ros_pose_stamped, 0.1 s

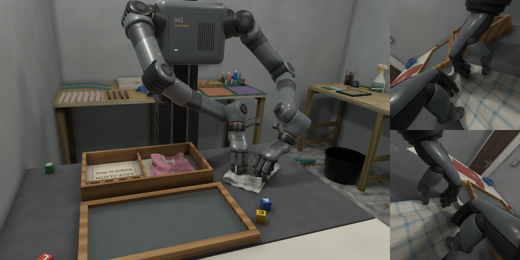R 399 116 18, 5 3 -100, 92 -39 3, 34, tips 17 22 124, 26 72 125, 6 72 124, -15 73 121. L 466 175 19, -4 -7 -100, -29 96 -6, 34, tips 17 -21 123, 26 -72 124, 6 -72 125, -15 -73 121. Base. Camera 1278 -391 541, -88 31 -36, 32 95 4
right_pose: {position: {x: 0.3989, y: 0.1157, z: 0.0182}, orientation: {x: -0.833, y: -0.552, z: -0.030, w: 0.001}}
right_gripper: {position: 0.0338}
right_thumb: {thumb_x: 0.0167, thumb_y: 0.0217, thumb_z: 0.1236}
right_index: {index_x: 0.0258, index_y: 0.0722, index_z: 0.1248}
right_middle: {middle_x: 0.0056, middle_y: 0.0719, middle_z: 0.1242}
right_ring: {ring_x: -0.0149, ring_y: 0.0726, ring_z: 0.1205}
left_pose: {position: {x: 0.4662, y: 0.1753, z: 0.0191}, orientation: {x: 0.143, y: -0.989, z: 0.032, w: 0.025}}
left_gripper: {position: 0.0342}
left_thumb: {thumb_x: 0.0168, thumb_y: -0.0214, thumb_z: 0.1234}
left_index: {index_x: 0.0258, index_y: -0.0721, index_z: 0.1245}
left_middle: {middle_x: 0.0056, middle_y: -0.0720, middle_z: 0.1247}
left_ring: {ring_x: -0.0149, ring_y: -0.0726, ring_z: 0.1214}
base: {forward: 0.0000, left: 0.0000, turn_left: 0.000}

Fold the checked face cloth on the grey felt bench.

right_pose: {position: {x: 0.3990, y: 0.1158, z: 0.0150}, orientation: {x: -0.833, y: -0.552, z: -0.030, w: 0.000}}
right_gripper: {position: 0.0340}
right_thumb: {thumb_x: 0.0164, thumb_y: 0.0212, thumb_z: 0.1240}
right_index: {index_x: 0.0258, index_y: 0.0715, index_z: 0.1252}
right_middle: {middle_x: 0.0056, middle_y: 0.0727, middle_z: 0.1239}
right_ring: {ring_x: -0.0152, ring_y: 0.0725, ring_z: 0.1206}
left_pose: {position: {x: 0.4663, y: 0.1755, z: 0.0159}, orientation: {x: 0.144, y: -0.989, z: 0.028, w: 0.024}}
left_gripper: {position: 0.0344}
left_thumb: {thumb_x: 0.0169, thumb_y: -0.0212, thumb_z: 0.1234}
left_index: {index_x: 0.0255, index_y: -0.0722, index_z: 0.1244}
left_ring: {ring_x: -0.0145, ring_y: -0.0727, ring_z: 0.1213}
